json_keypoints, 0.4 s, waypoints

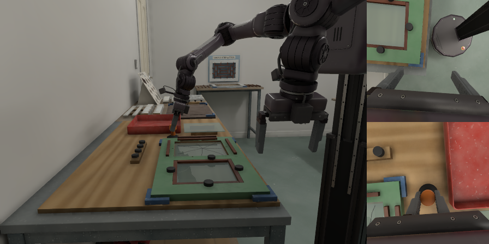R 406 -478 57, 26 -13 -96, -43 -90 0, 30. L 390 115 143, -9 -18 -98, -90 43 0, 110. Camera 833 484 330, -43 -87 -23, -89 45 -2
{"right": {"points": [374.5, -462.2, 171.9, 416.8, -455.0, 57.1, 395.2, -500.0, 57.1]}, "left": {"points": [400.5, 135.9, 260.6, 331.6, 142.9, 143.0, 448.7, 86.5, 142.9]}}

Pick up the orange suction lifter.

{"right": {"points": [374.2, -459.6, 197.4, 410.1, -466.0, 82.6, 401.4, -484.0, 82.6]}, "left": {"points": [400.4, 136.1, 260.6, 331.5, 143.0, 142.9, 448.6, 86.6, 142.9]}}
